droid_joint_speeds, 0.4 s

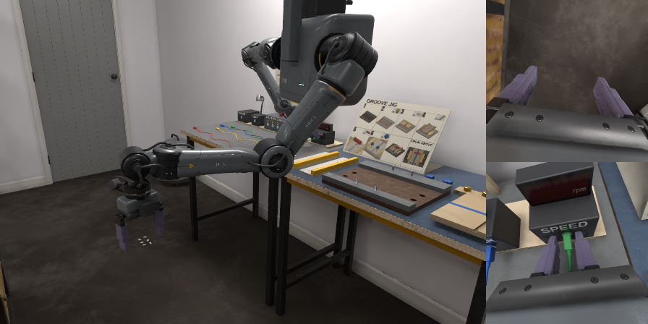R joints -19 92 -100 115 -24 -37 86, -307 -528 59, -72 -26 -65, -34 94 0, 28. L joints 34 -1 -3 64 11 -98 113, 618 232 42, 0 -1 -100, -86 -51 0, 94. Torso joints 470. Base. Camera 609 1082 527, -29 -90 -32, -95 30 0

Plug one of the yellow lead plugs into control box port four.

[0.03, 0.09, 0.03, 0.09, -0.08, 0.03, 0.05, 0.70, 0.01, 0.00, 0.00, -0.01, 0.00, 0.00, 0.00, 0.00, 0.000, 0.000, 0.000, 0.000]
